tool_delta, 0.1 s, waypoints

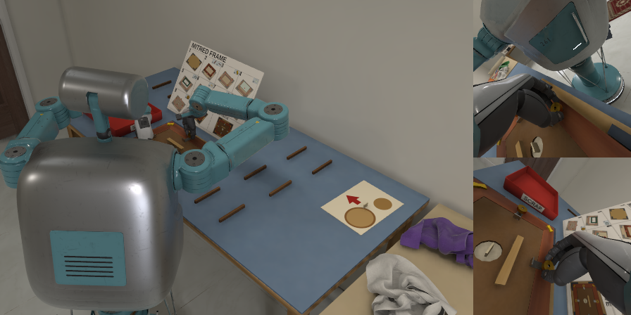R -167 923 1442, 0 100 0, -39 0 92, 18, tips 14 30 124, 24 63 125, 6 63 125. L -312 924 1307, 1 100 -1, -39 1 92, 18, tips 16 -31 124, 24 -64 125, 6 -63 125. Base. Camera 973, 0 58 81, 100 0 0

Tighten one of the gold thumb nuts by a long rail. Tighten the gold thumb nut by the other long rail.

R500500498500500470505t500497500i500503500m500502500 L498499498499501470505t500502500i500497500m500497500 B500500500
